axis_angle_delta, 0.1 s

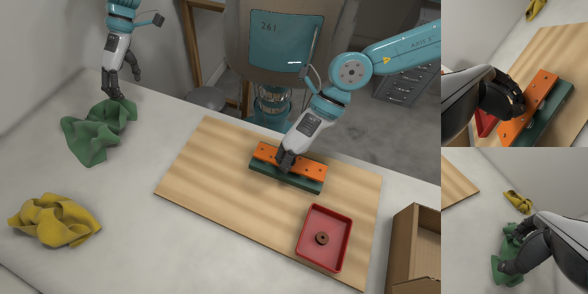R 419 -373 129, -1 -2 -100, 98 -20 -1, 60, tips 15 9 125, 21 84 125, 4 84 126. L 515 79 80, 0 0 -100, -89 46 0, 20, tips 16 -29 124, 24 -64 125, 6 -64 125. Base. Camera 851 29 592, -53 -19 -83, -27 96 -5

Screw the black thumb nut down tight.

right position: 0.0 0.0 0.0; gripper: 6.1; thumb: 0.0 -0.1 0.0; index: 0.0 0.1 0.0; middle: 0.0 0.0 0.0
left position: 0.0 0.0 0.0; rotation: 0.00 0.01 -1.00 18.2; gripper: 0.5; thumb: 0.1 -1.5 -0.5; index: -0.1 0.7 -0.2; middle: 0.0 0.7 -0.3
base: 0.0 0.0 0.0
